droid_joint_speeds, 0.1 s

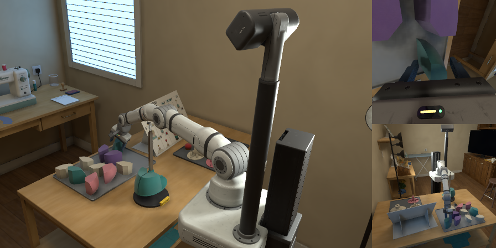R joints 19 80 37 4 33 -114, 872 -272 64, 48 -13 -87, 88 7 47, 73. Torso joints 599. Base. Camera -305 964 977, 46 -78 -42, -86 -52 4

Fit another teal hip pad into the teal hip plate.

[0.00, 0.02, -0.03, -0.01, 0.02, 0.00, 0.40, 0.000, 0.000, 0.000, 0.00]
